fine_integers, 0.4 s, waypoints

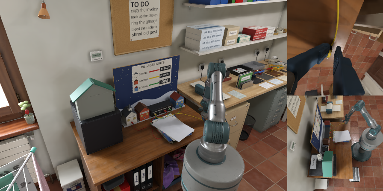R 485 -324 26, 6 -31 -95, 20 -93 32, 16. Base. Camera -660 641 1106, 82 -26 -50, -31 -95 -1
48524,-32395,2613,28054,2905,386,1572,0,0,0

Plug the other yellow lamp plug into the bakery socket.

48431,-32339,727,27845,2874,385,1454,19,2,2
